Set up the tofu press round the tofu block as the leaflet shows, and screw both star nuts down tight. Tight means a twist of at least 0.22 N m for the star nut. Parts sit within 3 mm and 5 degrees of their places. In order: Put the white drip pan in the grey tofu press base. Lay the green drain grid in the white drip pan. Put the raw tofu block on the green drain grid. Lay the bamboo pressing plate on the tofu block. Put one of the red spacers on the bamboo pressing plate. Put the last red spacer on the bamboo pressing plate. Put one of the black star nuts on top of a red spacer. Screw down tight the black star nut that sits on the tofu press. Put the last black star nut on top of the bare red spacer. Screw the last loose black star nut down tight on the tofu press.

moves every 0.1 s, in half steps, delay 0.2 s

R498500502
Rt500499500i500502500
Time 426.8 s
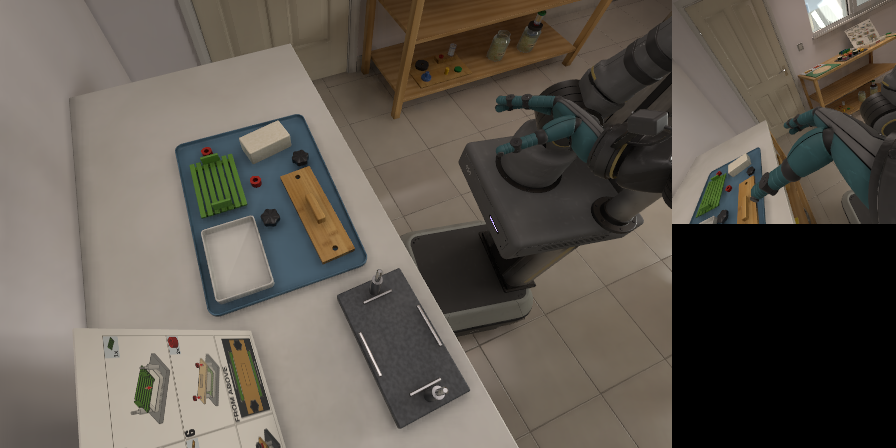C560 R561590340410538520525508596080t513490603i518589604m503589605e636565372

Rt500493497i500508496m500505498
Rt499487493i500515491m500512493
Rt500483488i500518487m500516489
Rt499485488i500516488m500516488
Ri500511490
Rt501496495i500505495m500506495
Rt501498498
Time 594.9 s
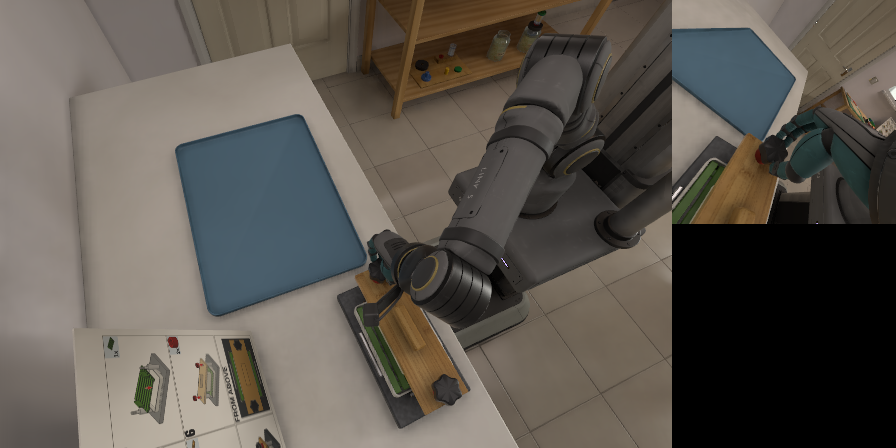C560 R523636307500600501477499597028t506519603i519561605m505559605e574575346

R492498501500534500500
R492498501500540500500
R490500500498540500500
R489500502498530500500t514531485i499476493m500490497
Rt501519491i500487497m500493499
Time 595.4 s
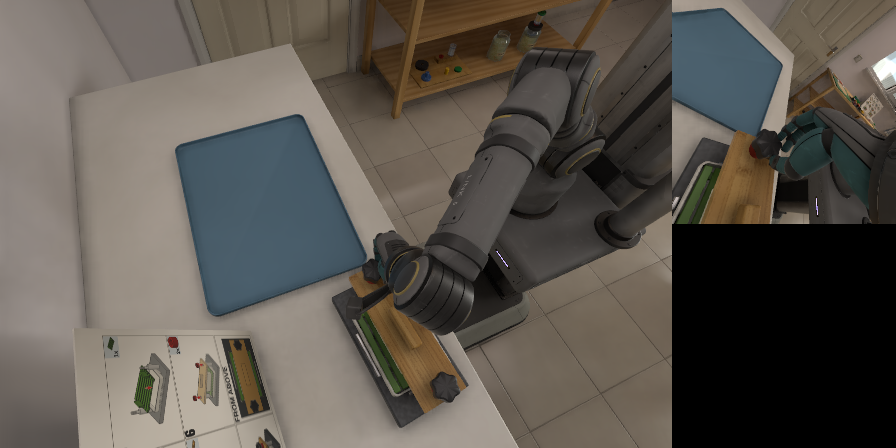C560 R523636306500600501499499600000t516537599i517551602m504547599e570579343

R493500503t499511495
R493502503500500500500t500513494i499487496m500495500
Rt501513492i499485494m500495499
Rt497479508i501505502m501514507
R496500501t497473507i501510501m501521506
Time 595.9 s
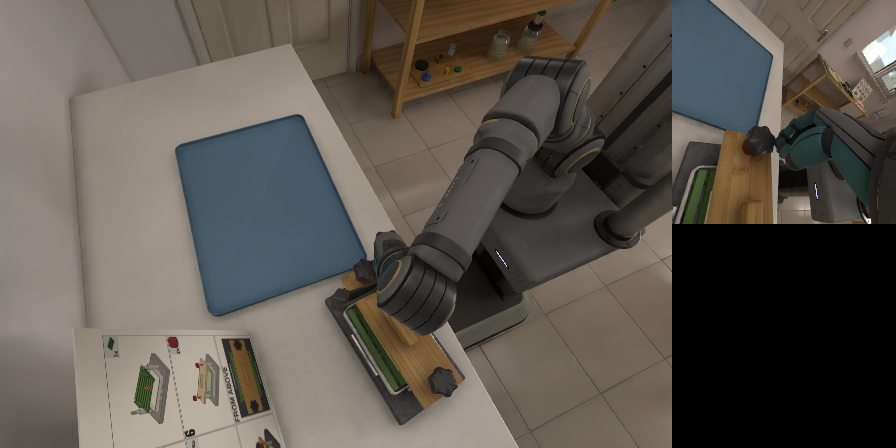C560 R523636307500600501506499600000t516546597i519549604m505538599e569580343

Rt497468507i501516501m501525505
Rt499464502i501519500m500522501
Rt500478500
Rt500491500i500507500
Rm500503500
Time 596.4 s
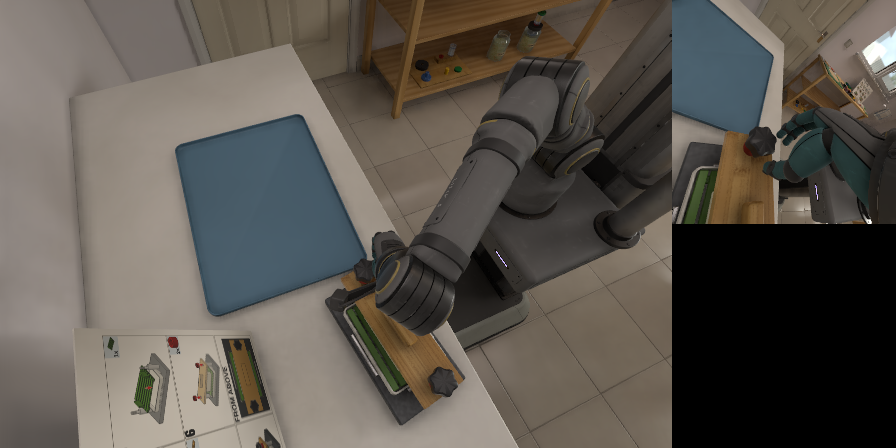C560 R522636307500600500506500600049t513507604i520569605m505568605e569580343

Rt500503500
Rt500503500i500498500m500499500
R500498502t500505500i500497500m500498500
R498496502500494500500t500512500i499493500m500494500
R491498507500464500500t500501500i500499500m500499500
R482500509500428500500i500501500m500501500
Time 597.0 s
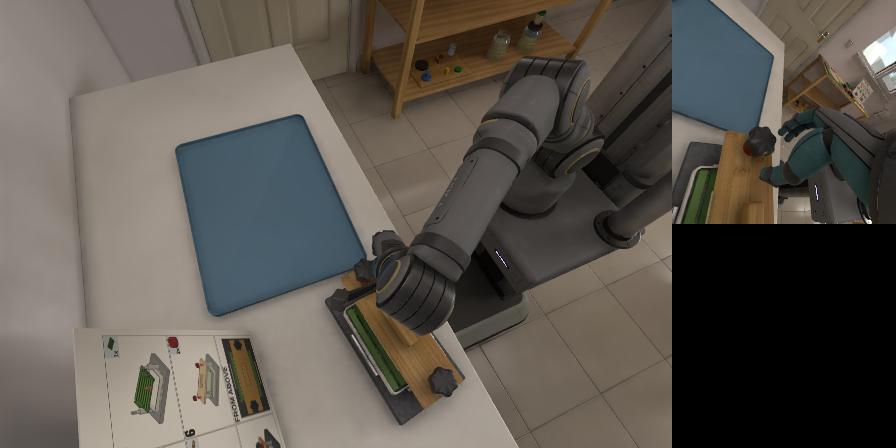C560 R522635307500600500504500600041t513513604i520567605m505567605e570580343

R476502508498396500500
R475500504498378500500
R478500498500370500500i500501500
R485500493500366502500
R493500495500364502500
